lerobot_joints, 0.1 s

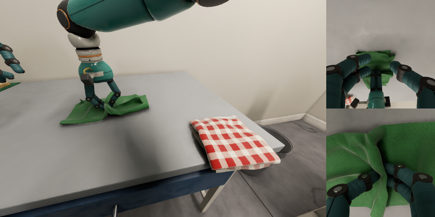R joints 100 2 -72 36 77 -81 -38, 551 113 775, 1 0 -100, -4 100 0, 1, tips 0 -9 143, 12 9 144, -12 10 144. L joints 112 83 -105 90 -56 58 19, 546 315 905, 10 -34 -94, 99 4 10, 30, tips 0 24 146, 12 -23 147, -12 -23 147. Torso joints 430. Base. Head -11 34. Camera 189 -17 983, 81 -16 -57, -20 -98 0
{"right_j1.pos": 100.1, "right_j2.pos": 1.8, "right_j3.pos": -72.0, "right_j4.pos": 36.1, "right_j5.pos": 77.5, "right_j6.pos": -81.1, "right_j7.pos": -37.6, "right_grip.pos": 1, "right_thumb_x.pos": 0.0, "right_thumb_y.pos": -8.8, "right_thumb_z.pos": 142.7, "right_index_x.pos": 11.5, "right_index_y.pos": 9.1, "right_index_z.pos": 144.2, "right_middle_x.pos": -11.5, "right_middle_y.pos": 9.6, "right_middle_z.pos": 144.4, "left_j1.pos": 112.2, "left_j2.pos": 83.2, "left_j3.pos": -104.8, "left_j4.pos": 90.1, "left_j5.pos": -55.9, "left_j6.pos": 57.5, "left_j7.pos": 18.7, "left_grip.pos": 23, "left_thumb_x.pos": 0.0, "left_thumb_y.pos": 23.7, "left_thumb_z.pos": 145.8, "left_index_x.pos": 11.5, "left_index_y.pos": -22.9, "left_index_z.pos": 146.8, "left_middle_x.pos": -11.5, "left_middle_y.pos": -23.0, "left_middle_z.pos": 146.9, "t1.pos": 430.4, "forward.pos": 0.0, "left.pos": 0.0, "turn_left.pos": 0.0, "pan.pos": -11.4, "tilt.pos": 34.4}

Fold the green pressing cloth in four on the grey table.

{"right_j1.pos": 100.1, "right_j2.pos": 1.7, "right_j3.pos": -72.0, "right_j4.pos": 35.9, "right_j5.pos": 77.4, "right_j6.pos": -81.1, "right_j7.pos": -37.7, "right_grip.pos": 0, "right_thumb_x.pos": 0.0, "right_thumb_y.pos": -2.6, "right_thumb_z.pos": 141.0, "right_index_x.pos": 11.5, "right_index_y.pos": 4.9, "right_index_z.pos": 143.4, "right_middle_x.pos": -11.5, "right_middle_y.pos": 5.2, "right_middle_z.pos": 143.5, "left_j1.pos": 112.2, "left_j2.pos": 83.2, "left_j3.pos": -104.8, "left_j4.pos": 90.0, "left_j5.pos": -55.9, "left_j6.pos": 57.5, "left_j7.pos": 18.7, "left_grip.pos": 24, "left_thumb_x.pos": 0.0, "left_thumb_y.pos": 23.8, "left_thumb_z.pos": 145.7, "left_index_x.pos": 11.5, "left_index_y.pos": -23.3, "left_index_z.pos": 146.8, "left_middle_x.pos": -11.5, "left_middle_y.pos": -23.2, "left_middle_z.pos": 146.9, "t1.pos": 430.3, "forward.pos": 0.0, "left.pos": 0.0, "turn_left.pos": 0.0, "pan.pos": -11.4, "tilt.pos": 34.4}
